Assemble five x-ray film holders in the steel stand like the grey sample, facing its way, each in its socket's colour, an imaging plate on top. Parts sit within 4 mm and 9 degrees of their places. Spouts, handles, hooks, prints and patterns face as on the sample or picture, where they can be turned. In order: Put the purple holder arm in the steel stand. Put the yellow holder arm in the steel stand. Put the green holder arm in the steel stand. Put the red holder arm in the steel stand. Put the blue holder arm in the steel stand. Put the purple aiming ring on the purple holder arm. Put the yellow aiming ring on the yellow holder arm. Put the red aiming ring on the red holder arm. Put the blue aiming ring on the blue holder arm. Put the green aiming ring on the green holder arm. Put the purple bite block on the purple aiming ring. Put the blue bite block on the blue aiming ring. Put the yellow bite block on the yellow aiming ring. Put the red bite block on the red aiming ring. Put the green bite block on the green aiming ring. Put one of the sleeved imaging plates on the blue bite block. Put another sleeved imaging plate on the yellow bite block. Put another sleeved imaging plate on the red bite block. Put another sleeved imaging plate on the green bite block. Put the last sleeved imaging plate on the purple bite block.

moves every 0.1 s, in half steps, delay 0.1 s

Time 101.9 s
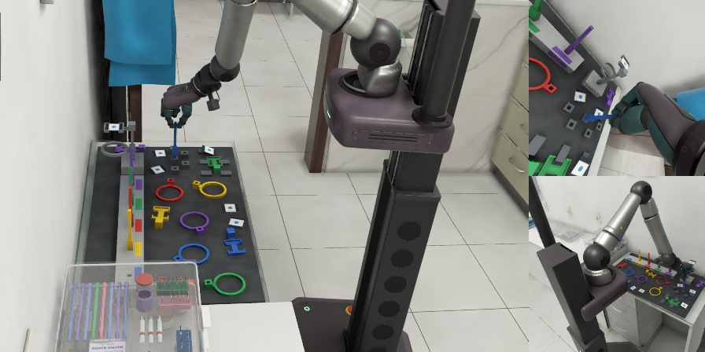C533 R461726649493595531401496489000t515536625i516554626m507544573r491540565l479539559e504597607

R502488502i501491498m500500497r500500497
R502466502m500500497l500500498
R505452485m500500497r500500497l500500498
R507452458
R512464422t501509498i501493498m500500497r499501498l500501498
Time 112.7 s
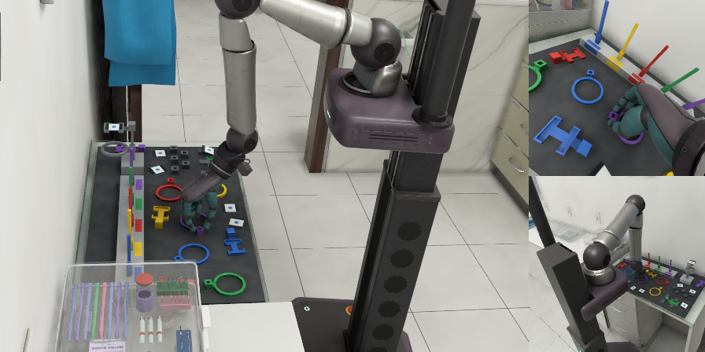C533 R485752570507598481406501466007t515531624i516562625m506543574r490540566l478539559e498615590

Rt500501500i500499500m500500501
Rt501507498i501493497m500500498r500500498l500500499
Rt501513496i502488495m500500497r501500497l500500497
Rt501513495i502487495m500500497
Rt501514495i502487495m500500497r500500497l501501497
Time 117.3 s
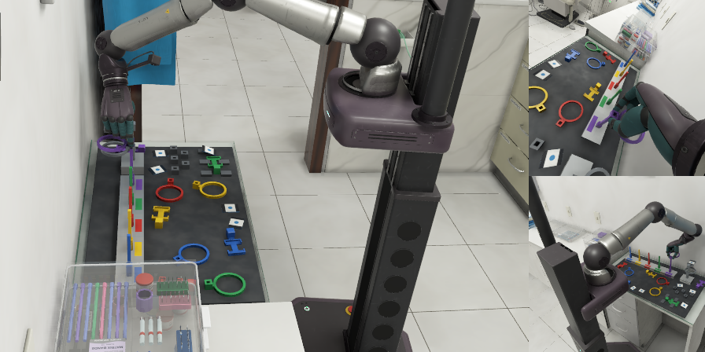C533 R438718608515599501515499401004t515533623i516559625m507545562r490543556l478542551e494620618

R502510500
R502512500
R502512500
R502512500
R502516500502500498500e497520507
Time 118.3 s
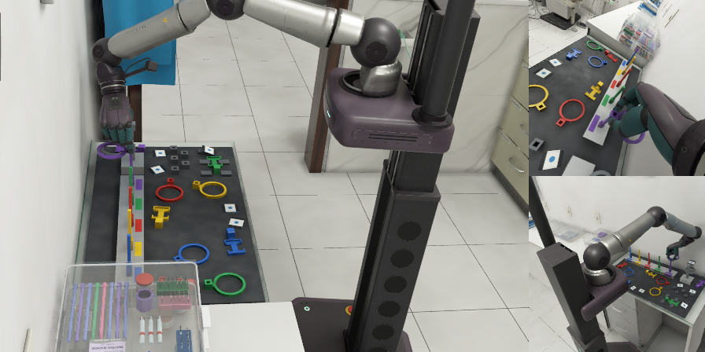C533 R438723608518598502516499401004t515533623i516559624m507545562r490543556l478542551e493626619

hold
R504520501
R502538502
R502556502
R502562502
R504566501
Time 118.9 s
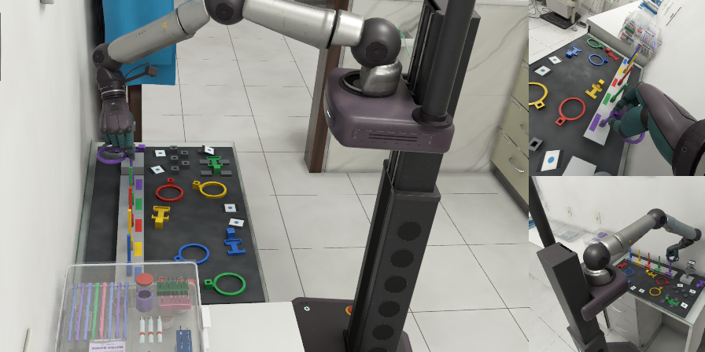C533 R437727608518598502516499401004t515533623i516559624m507545562r490543556l478542551e492630619

R504562501
R504554501
R504542501
R502534502
R502528502
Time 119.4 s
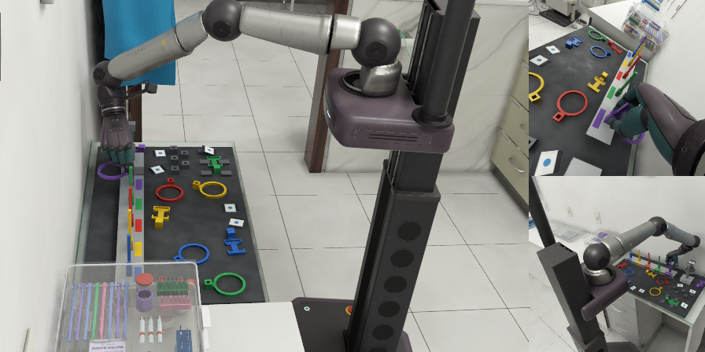C533 R438739608518598502516499401004t515533623i516559624m507545562r490543556l478542551e492640619

R502520502
R504514501
hold
hold
hold
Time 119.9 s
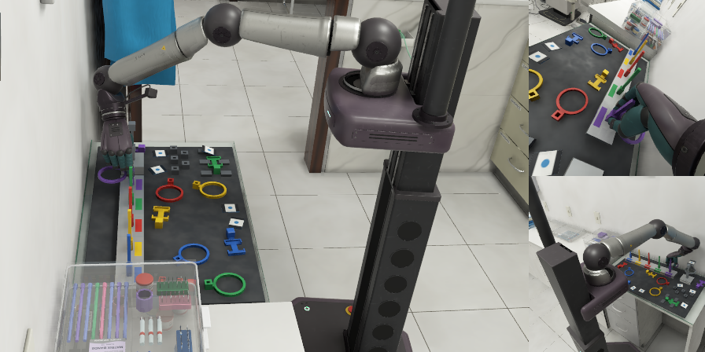C533 R437741608518598502516499401004t516533623i516559624m507545562r490543556l478542551e492643619

hold
R504504501500500498500t500507498i501494498
R504500501t499500500i500499500
Rt500498500i500502500
Rt500496500i500504500
R504498501t500489500i500512500m500500502r500499502l500499501
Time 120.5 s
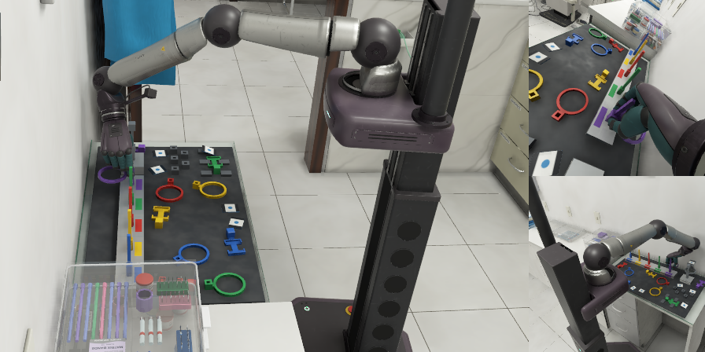C533 R438741608519598502516499401007t516531623i516560624m507545562r490543556l478542551e492643619

Rt500488501i500513501m500497504r500496504l501498505
Ri499510501m500499508r500499505l500499503
Rm500499507r500499503l501498505
Rm499500506r500500502l501499504
R502486502m499500504r500500502
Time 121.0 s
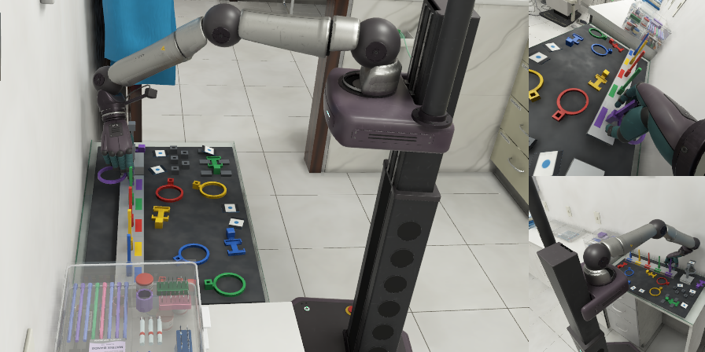C533 R438741608519598502516499401025t515519624i515574625m507543571r490541561l478540556e492643619

R502464502r500500502l500500502
R502440502r500500502
R502424500r500500502l500500501e506436499
R502414500r500500502e507432503
R502412500r500500502
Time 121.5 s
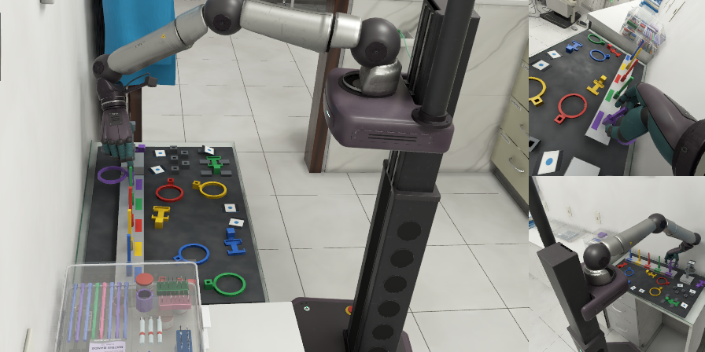C533 R438732608519598502516499401026t515518624i515575625m506543574r490541564l478539559e492635619

R515428505502504500500
R535460511502510498500
R563496519502518498500
R588530526499524496500
R605552532499530496500
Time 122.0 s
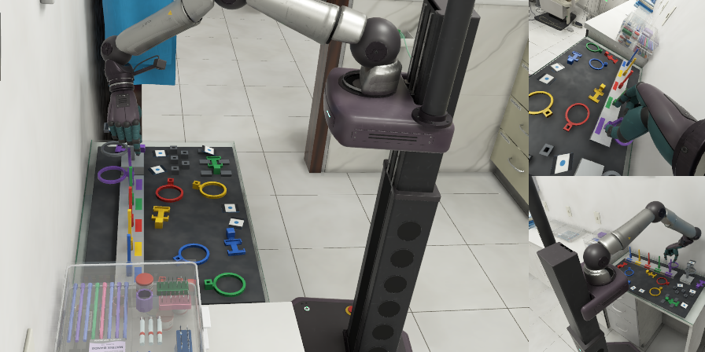C533 R444722610519598501509499400026t516518624i515575625m506543574r490541566l479539559e494620619

R614562535501532496500e518464535
R616564536501534496500
R616564534501532496500
R607562532501530496500
R592560527501526496500
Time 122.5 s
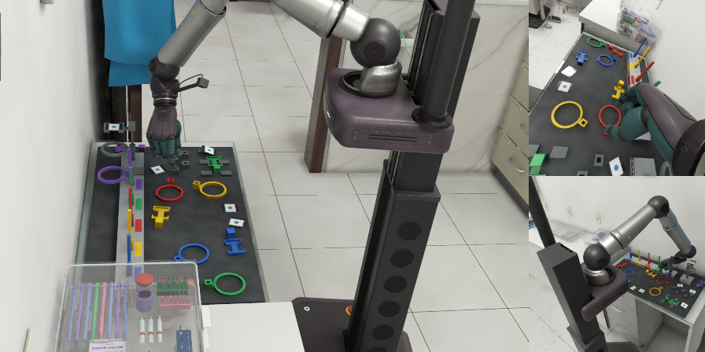C533 R468735617522597496486500401026t516518624i515575625m506543574r490541566l479539559e498611626

R568558520500520498500
R539556512
R517544504
R506526501
hold
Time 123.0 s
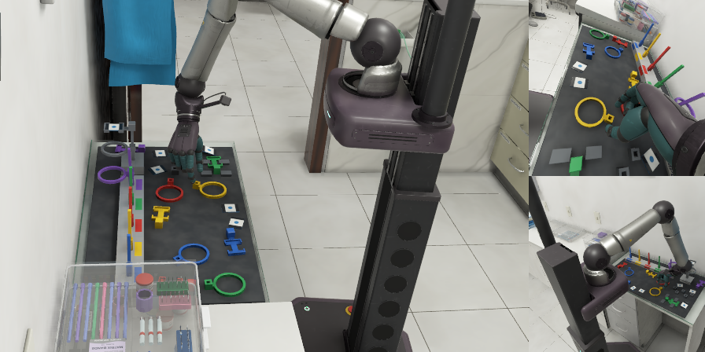C533 R478747620523597494475500403026t516518624i515575625m506543574r490541566l479539559e498616633

hold
hold
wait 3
R500508500t499512500i500488500
R500518500500502498500e495520507
R502526500t500512500i501487500e493528508
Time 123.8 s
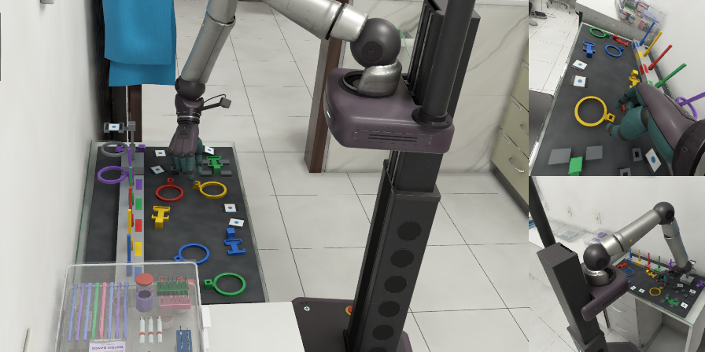C533 R478748620523597494475500403017t515524625i515569626m506543574r490541566l479539559e498617633

R502528500t500504500e495524507
R502524500t500503500i500495500e495524505
R500518500t500500499
Rt501506498i501493498r500500499l500500499
Rt501512496i502487495m500500497r500500497l500500497
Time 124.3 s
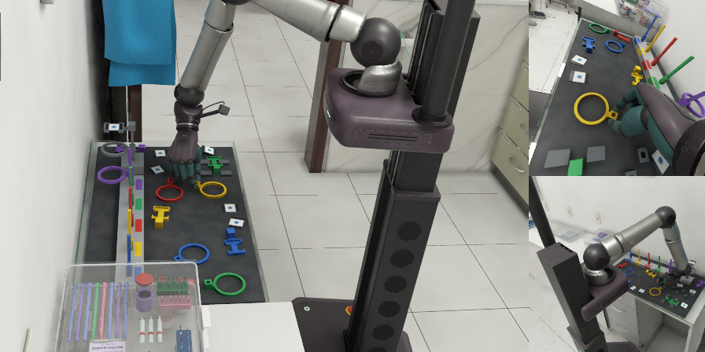C533 R478753620524597493474500403005t515531624i515560626m506543574r490541566l479539559e497622634

Rt501516495i503485494l501500497
R502500502m500500497r500500497
Rm500500497r500500497l501501498
Rm500500497l501501498
Rm500500497r500500497l500500498
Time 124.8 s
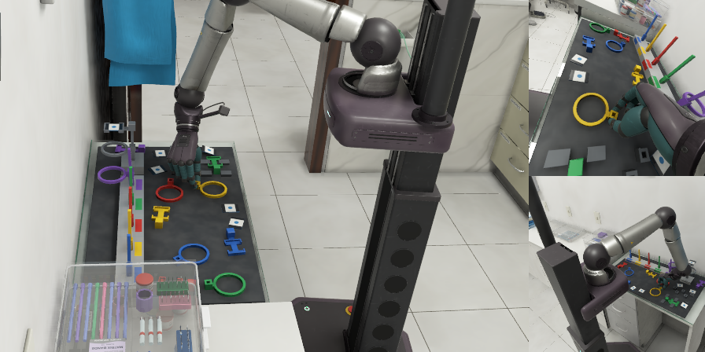C533 R478754620524597493474500403003t515533624i517558625m506543569r490541561l479540555e497623634

Rm500500497l500500498
R502488500m500500497r500501497l500500498
R502470498500502500500
R498454492500510500500t502515496m500500497r500501498l500501498
R496450480500522500500
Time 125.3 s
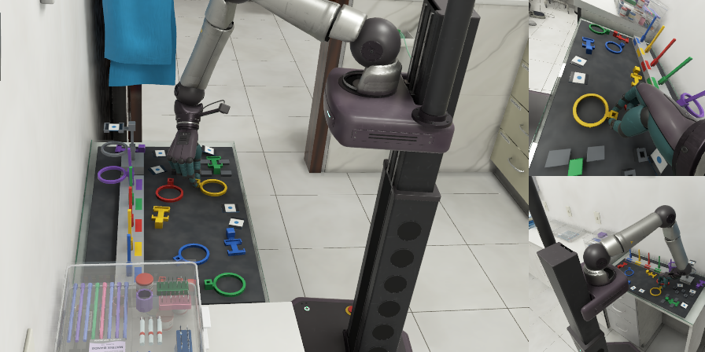C533 R478751619524597493474500404003t515533624i517558625m506544565r490541558l479540553e497621634

R490452472500534500500
R488456466500542500500i502485494m500501499r499501499l500501499
R486458464500546500500e522448507
R488458462500548500500
R488458462500548500500
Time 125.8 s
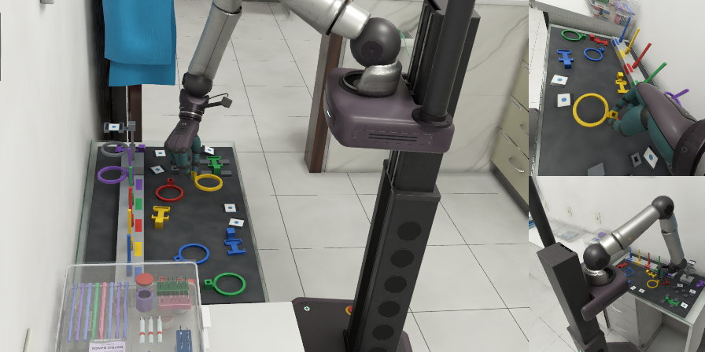C533 R476741613521597488449500414004t515533624i517558625m506544563r490542556l478542551e501610633

R488460462500548500500
R488460462500546500500
R488460462500546500500
R488458462500546502500
R488458462500546502500
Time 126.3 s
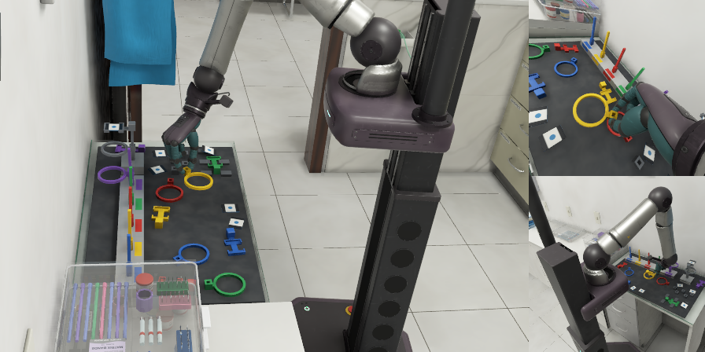C533 R472733604516597481423500437004t515533624i517558625m506545563r490542556l478542551e506600634

R490458461500546500500t504515495r500501500
R490460461500548500500
R490460461500548500500
R490460461500548500500
R488460462500548500500
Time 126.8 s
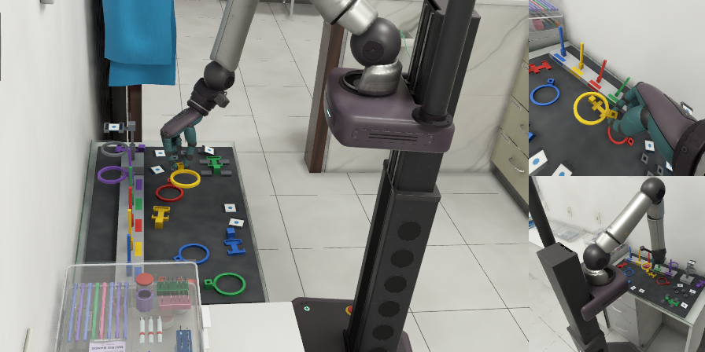C533 R469724596508597477406500467004t516533624i517558625m506545563r490543556l478542551e510591629

R488458462500548500500
R488460462500548500500
R488462462500548500500
R485466460500548502500
R485468458500548502500
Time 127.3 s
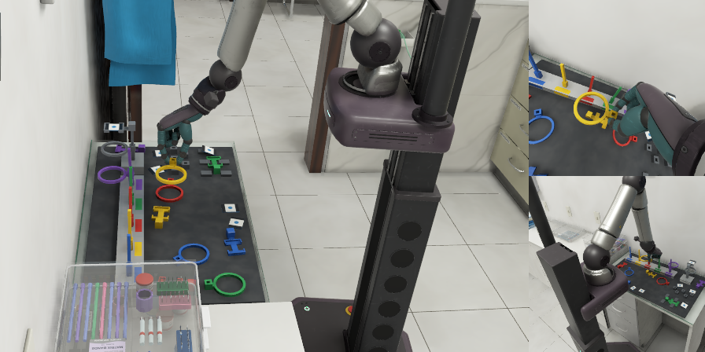C533 R466716588500597476400501501004t517533624i517558625m506545563r490543556l478542551e515582608

R486472456500548500500
R486476454500548500500
R486482454500548500500
R484488454500548500500
R483492452500548500500t501515495
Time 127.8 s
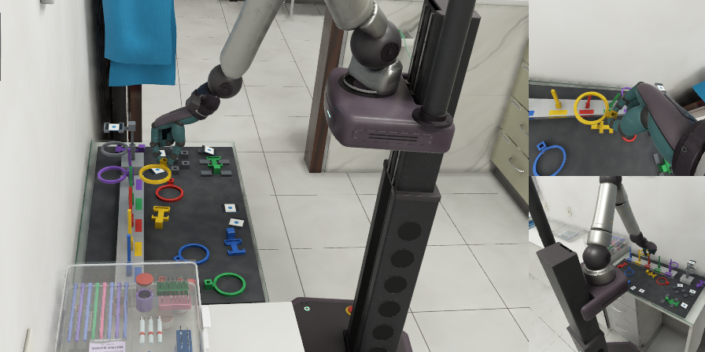C533 R462712578492597477407501536004t517533624i517558625m506545563r490543556l478542551e524580581

R483496450500548500500
R483498449500546502500
R482498445500546502500
R481496441498546502500
R480494437499546504500
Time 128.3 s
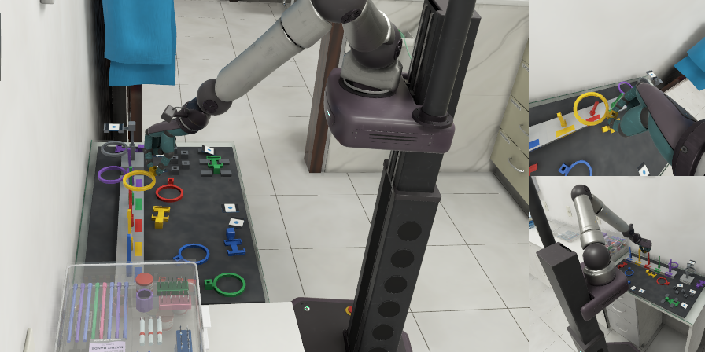C533 R458712568485597481425501566004t516533624i517558625m506545563r490543556l478542551e544596544

R479494439501546504500
R480498445502546502500
R483500449500548500500
R483502449500548500500
R483502449500548500500
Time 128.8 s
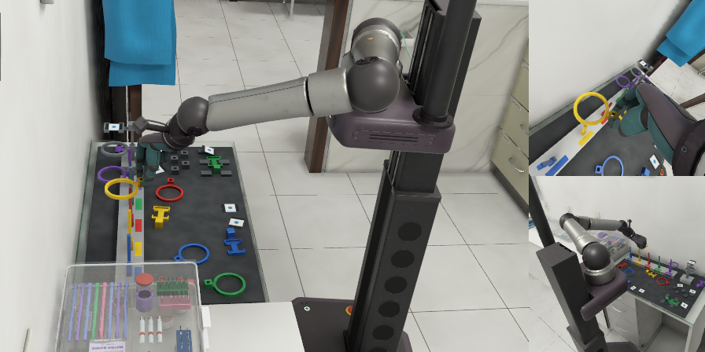C533 R453711555479597488451500587004t516533624i517558625m506545563r490543556l478542551e562630525

R481502449500548500500
R483506452500544500500
R487510460500538500500e461544510
R492520473500528500500
R495534485
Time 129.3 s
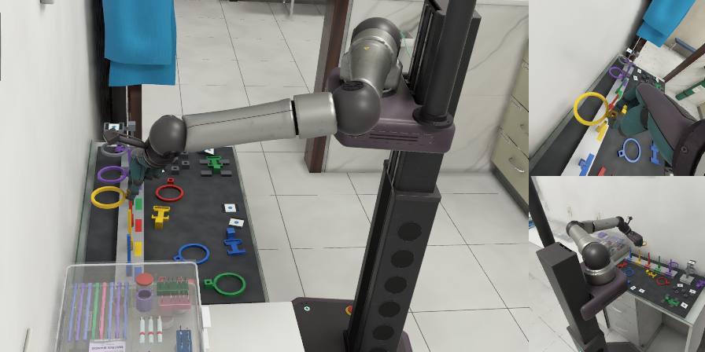C533 R449713545476597496481500598004t516533624i517558625m506545563r490543556l478542551e556643526

R499536494500508500500
R502524500
R502508502
hold
hold
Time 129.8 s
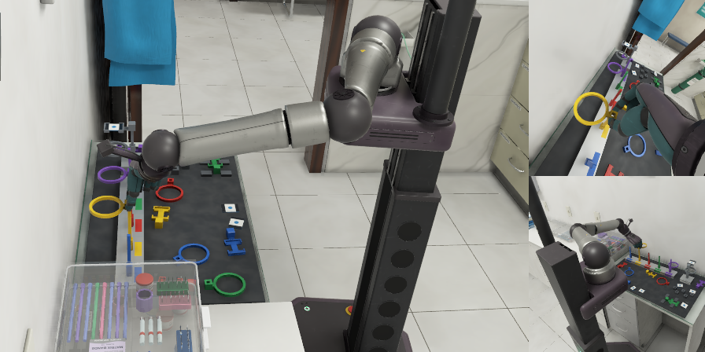C533 R448718543475597497486499599004t516533624i517558625m506545563r490543556l478542551e553648527

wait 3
R503502503498500498500
R505504503496502499500
R503508503
R503512503
R503524503
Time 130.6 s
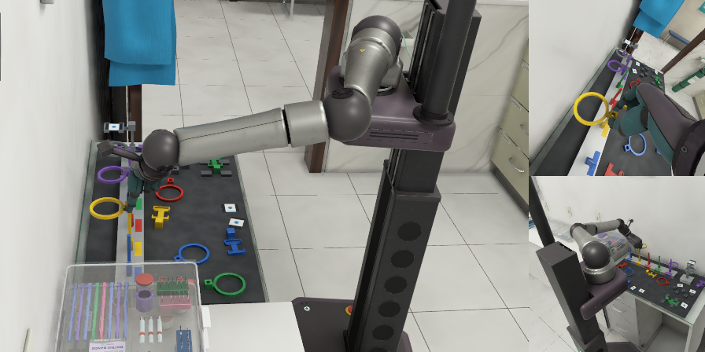C533 R448719543476597496487501599004t516533624i517558625m506545563r490543556l478542551e553647527

R502536502
R502552502
R502564502
R503572503
R503572503
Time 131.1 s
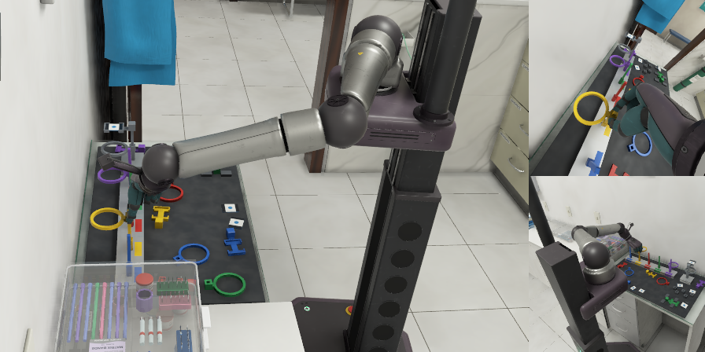C533 R448728543476597496487501599004t516533624i517558625m506545563r490543556l478542551e551651528

R502564502e494542511
R502554502
R502542502
R502534502
hold
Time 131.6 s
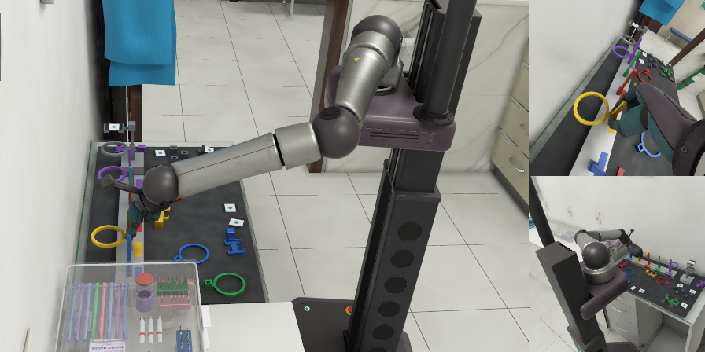C533 R448740543476597496487501599004t516533624i517558625m506545563r490543556l478542551e550659530

hold
hold
R502512502
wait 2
R502504502t500508498i500493498
R502500502t500501500i500500501
Rt500498500i500502500
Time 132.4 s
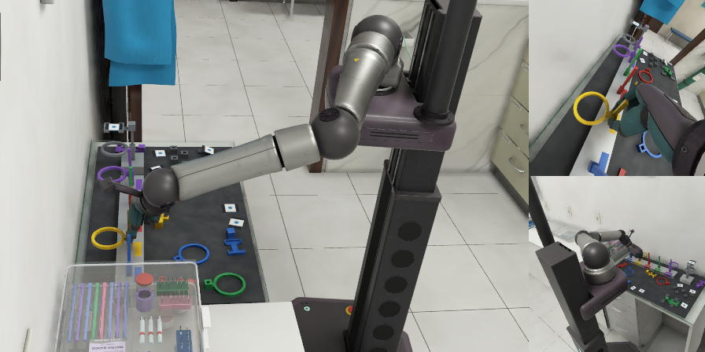C533 R448740543476597496487501599004t516532624i517558625m506545563r490543556l478542551e549660530

Rt500496500i500503499
Rt500489500i500511499m500500502r500499502l500499501
Rt499487500i499516500m500497504r500500504l501497503
R502496502t499491500i499511501m500499507r500499504l500499504
Rt499497500m500500506l500499503
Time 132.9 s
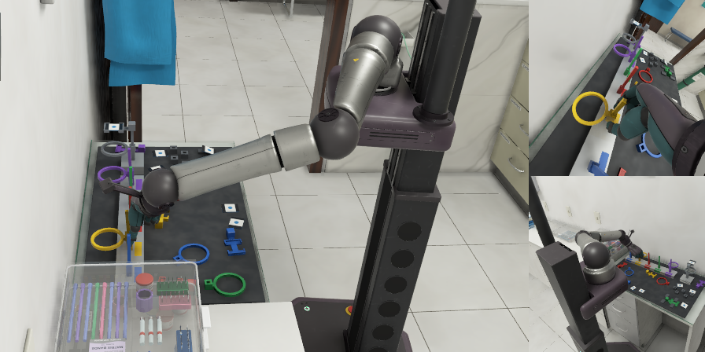C533 R448741543476597496487501599020t516522624i516570625m506544565r490542558l478540552e549660530

Rm500501506r500497504l501499505
R505496503m500500504r500498504
R524494505m500500503r500499505l501500504
R541490509500498500500r500500502e545496482
R548490522500490500500r500500502
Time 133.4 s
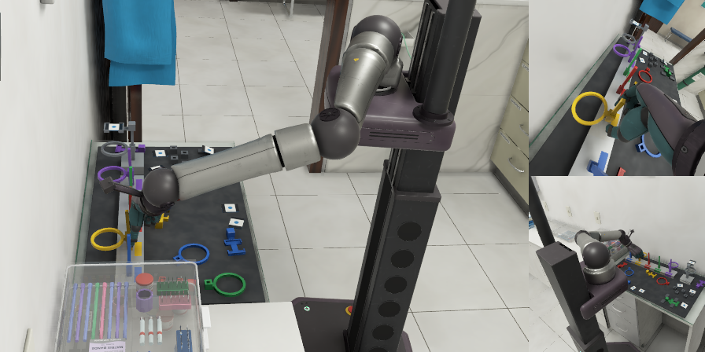C533 R449740544476597496487501599025t515519624i515575626m506543573r490540564l479539559e550659530

R541490538500482500500
R525492558500470500500
R514496573500462500500
R506498583500458500500
R504498585500456502500
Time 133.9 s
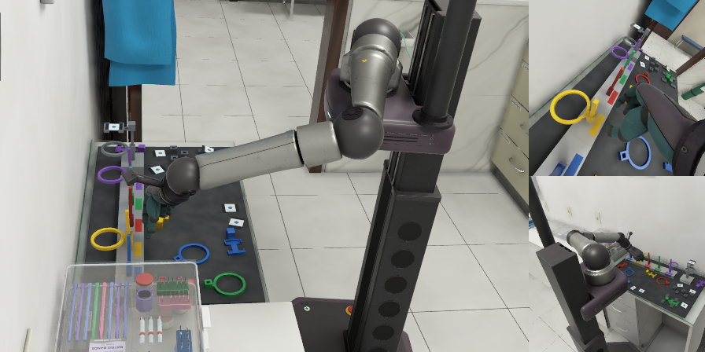C533 R456739552477597492472502596025t515519624i515575626m506543574r490540566l479539560e560655526

R504498585500456502500e466432503
R504500583500456502500
R505500579502458502500
R506502574502462502500
R507500570504464499500e328332623
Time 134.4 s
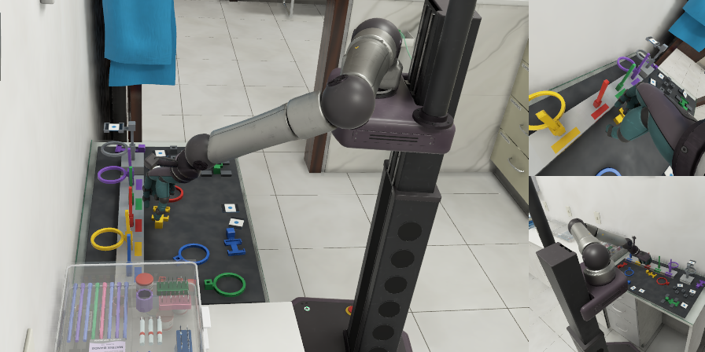C533 R457739569481597484443502582025t515519624i515575626m506543574r490540566l479539560e550637528

R505496569502464502500e319346666
R502494565500462502500e341384682
R502494565498458502500e367422687
R503496569498456502500e391450684
R504498577498456502500e412470677
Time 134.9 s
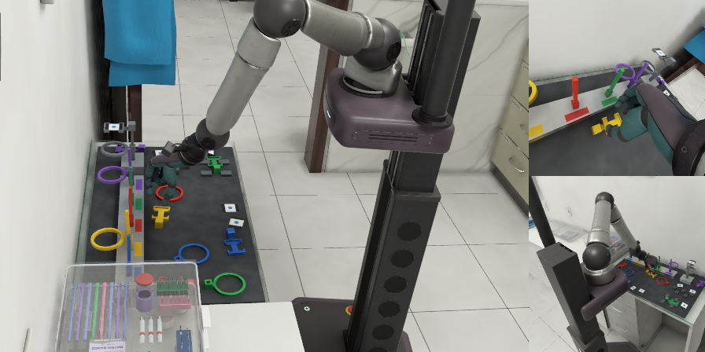C533 R458740583486597482423501564025t515519624i515575626m506543574r490540566l479539560e516609559

R505502581498454500500e432484666
R508502582498454500500
R508504582498454500500
R510504584498454500500
R510506584498454500500
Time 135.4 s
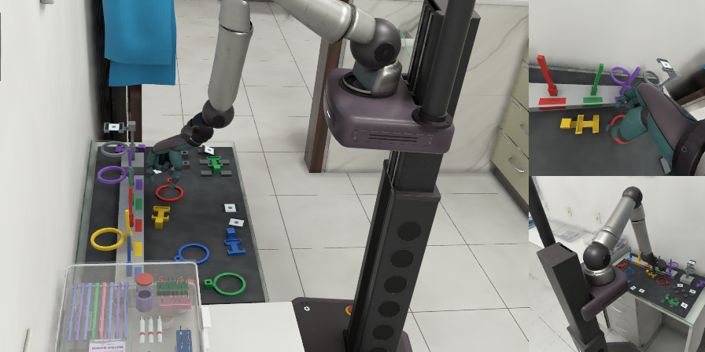C533 R459740600491597478406500535025t515519624i515575626m506543574r490540566l479539560e502604594

R510504584500454500500
R510506582500456500500
R509508572500460500500
R509516559500468500500
R506528538500478500500
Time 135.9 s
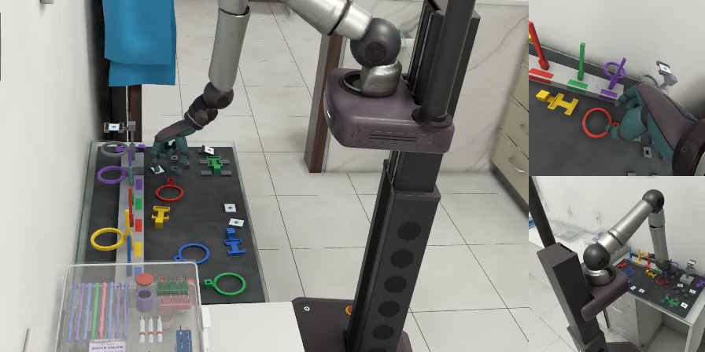C533 R461741617499597476400500504025t515519624i515575626m506543574r490540566l479539560e500605623

R504538520
R503532505
hold
hold
hold
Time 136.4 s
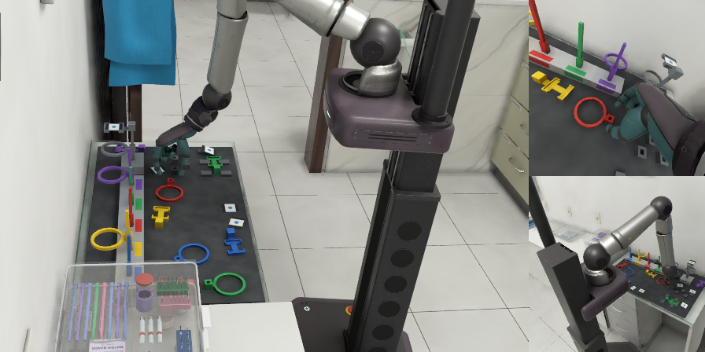C533 R461747621502597476400500494025t515519624i515575626m506543574r490540566l479539560e499611630

hold
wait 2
R502508500t500511500i500488500
R502518500t500512500i500487500e490520494
R502526500t500512500i500486500e489528494
R502528500t500504500e489530494
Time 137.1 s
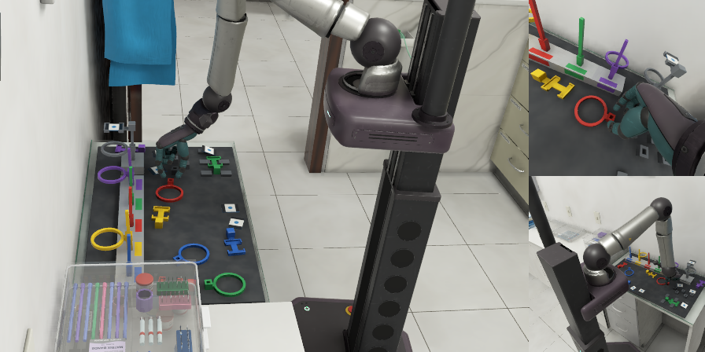C533 R462749621502597476400500494010t515529624i515564626m506543574r490540566l479539560e499613630

R502524500t500503500
R502518500t500500499i501496499
Rt501507498i502491497m500500499r500500499l500500499
Rt501510497i502489496m500500497r500500497l500500497
Rt501511497i502489496
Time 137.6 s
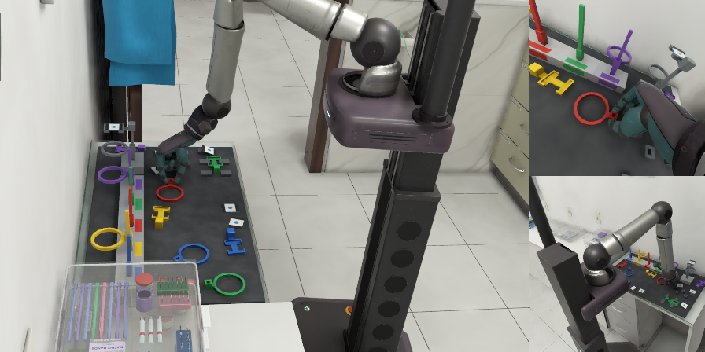C533 R461753621501597476400500494005t515531624i516558626m506543573r490540566l479539559e497617630

Rt501512497i502488496m500500497r500500497l501500497
Rt501513496i502487495m500500497r500500497
Rt501514496i501486495m500500497r500500497l501501498
Rt502515495i502485494m500500497r500500497l500500498
hold
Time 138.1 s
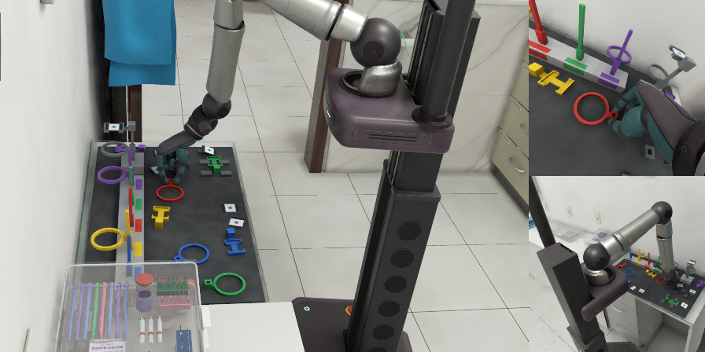C533 R461754621501597476400500494004t515532624i516557625m506544568r490540560l479540555e497617629

R502490500500502500500m500500497r500501497l500500498
R503470497
R504446489500510500500t501515495m500500497l500501498
R507432476500522500500
R508426461500534500500m500501498r500501499l500501499
R510424453500540500500
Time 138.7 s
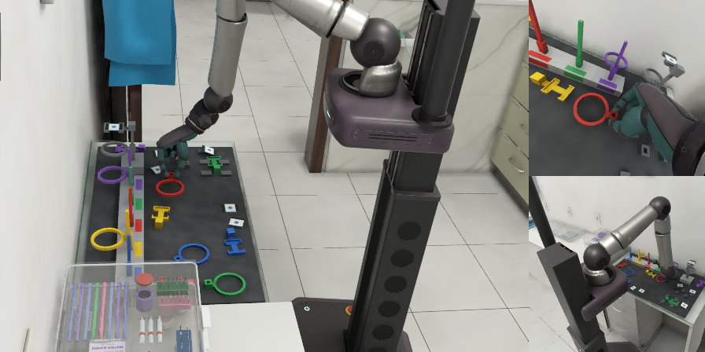C533 R462747620500597476400500500004t515532624i516558625m506544564r490541558l478540552e499610627

R511422448500544500500
R511422448500546500500t502515495r499501499l500501499
R511422448500546500500
R511424448500546500500
R509426449500546500500
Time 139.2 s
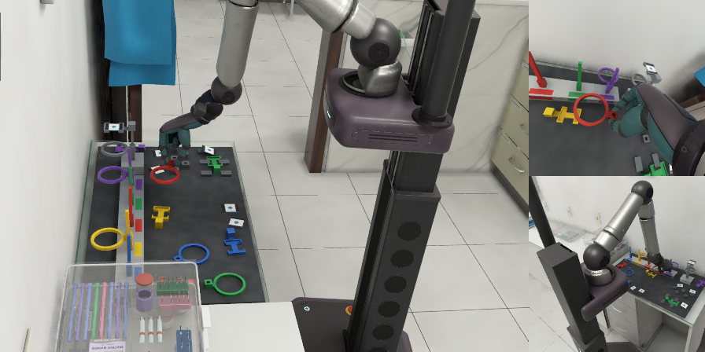C533 R463730609493597477405500531004t515532624i516558625m506545563r490542556l478542551e506594607

R507432447500546500500
R500438445500546500500e582466351
R494446442500546500500
R487456441502546500500
R483468442500542498500
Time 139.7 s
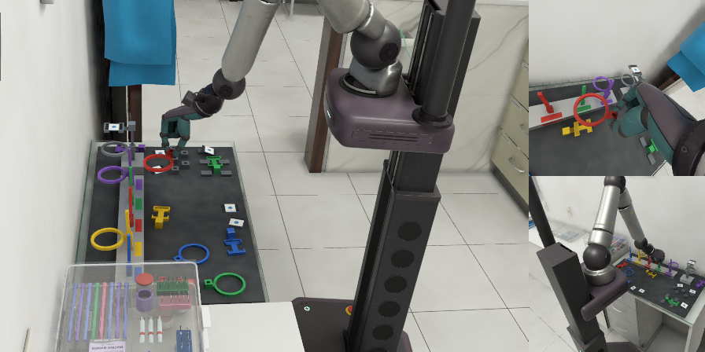C533 R464717598486597481421500561004t515532624i516558625m506545563r490542556l478542551e521585578

R479476441500540500500
R470480437498540500500e632656297
R460480429500540502500t503515495r500501500e626684325
R454486422500542502500
R452494422502544502500
